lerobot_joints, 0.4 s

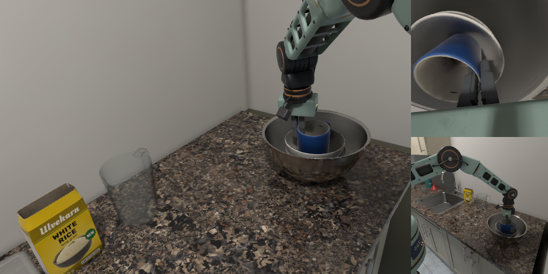R joints -13 64 -11 63 8 53 33, 739 73 92, 4 -7 -100, 50 86 -4, 5. Torso joints 305. Camera 32 294 520, 88 3 -48, -3 -99 -12
{"j1.pos": -12.9, "j2.pos": 63.6, "j3.pos": -11.4, "j4.pos": 62.7, "j5.pos": 7.7, "j6.pos": 52.9, "j7.pos": 33.4, "grip.pos": 6, "t1.pos": 304.5}

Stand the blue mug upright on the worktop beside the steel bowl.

{"j1.pos": -11.9, "j2.pos": 60.6, "j3.pos": -10.6, "j4.pos": 61.1, "j5.pos": 8.2, "j6.pos": 59.1, "j7.pos": 32.6, "grip.pos": 0, "t1.pos": 304.6}
